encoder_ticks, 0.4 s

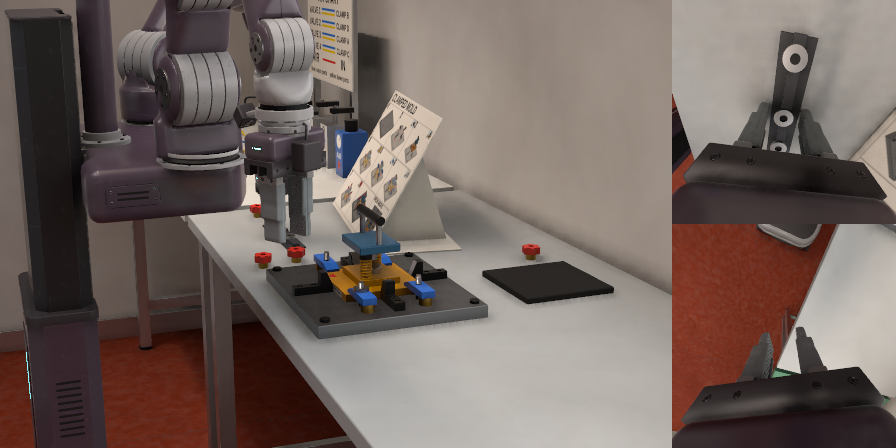R joints 81 8 15 126 0 31 -20, 108 -474 252, 0 -1 -100, 87 49 0, 34. L joints 34 40 40 93 -1 6 -126, 335 375 21, 1 1 -100, 100 -4 1, 44. Torso joints 823. Base. Camera -238 -1699 592, 31 92 -26, 95 -32 -1
2964,2140,2213,3477,2049,2405,1818,34,2437,2506,2504,3108,2041,2116,618,44,823,0,0,2048

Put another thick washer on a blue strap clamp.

2964,2140,2213,3477,2049,2405,1818,34,2436,2506,2504,3107,2037,2118,623,0,823,0,0,2048
